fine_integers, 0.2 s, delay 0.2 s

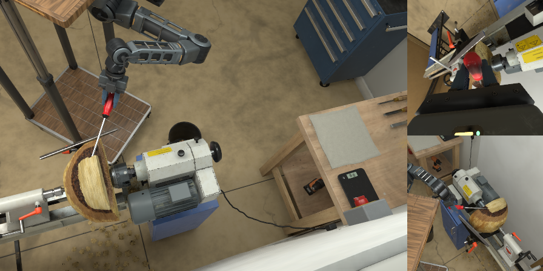R 531 -327 1272, 2 -44 -90, 95 29 -12, 31. Camera 977 -786 2394, -6 42 -91, 88 45 15
53082,-32734,127218,16396,22822,-5118,3105

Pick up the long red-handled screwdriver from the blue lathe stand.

53098,-32784,127154,16365,22821,-5116,5605
